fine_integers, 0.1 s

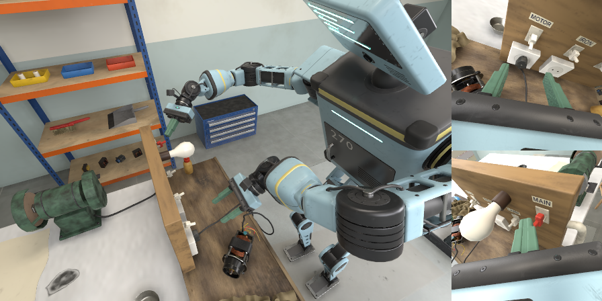R 622 -415 268, 68 57 -45, 64 -77 0, 0. L 554 -61 180, 83 -9 -55, 0 -99 16, 60. Camera 689 320 780, -29 -70 -66, -91 41 -3
62195,-41481,26846,-22645,-8250,-13937,0,55416,-6082,17979,26461,1163,14083,5973

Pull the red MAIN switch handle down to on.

62608,-41206,26864,-22527,-8045,-14198,0,54754,-6003,19019,26497,1203,14088,5973
